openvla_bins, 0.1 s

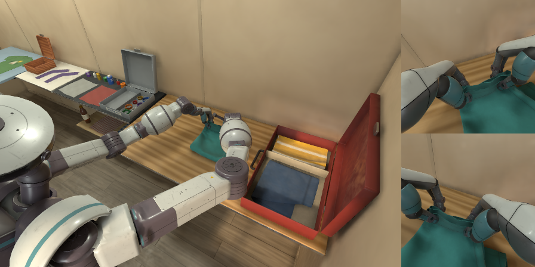R 151 -18 1389, -25 59 77, 51 -59 63, 0, tips 21 48 153, 28 68 155, 5 64 153. L 58 -52 1428, 34 80 49, -51 60 -62, 0, tips 22 -52 151, 28 -72 154, 6 -70 153. Base. Camera 1006, -4 -74 -67

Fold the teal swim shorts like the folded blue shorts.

131 130 136 125 127 130 0 128 128 128 128 128 128 128 128 128 132 130 136 125 127 130 0 128 128 128 128 128 128 128 128 128 128 128 128
